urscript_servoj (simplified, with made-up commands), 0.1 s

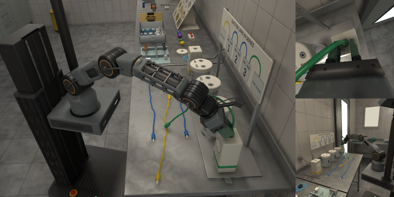R joints 21 50 49 23 46 -39, 741 -209 197, 65 5 -76, 10 -99 2, 28. Torso joints 442. Base. Camera 641 -838 795, -22 76 -61, 97 24 -5
servoj([0.3721, 0.8738, 0.8631, 0.4093, 0.7942, -0.6753])
rq_move(178)
set_torso([0.442])
set_base([0.000, 0.000, 0.0000])

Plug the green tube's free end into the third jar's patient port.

servoj([0.3791, 0.8363, 0.9210, 0.4213, 0.7837, -0.6928])
rq_move(140)
set_base([0.000, 0.000, -0.0004])
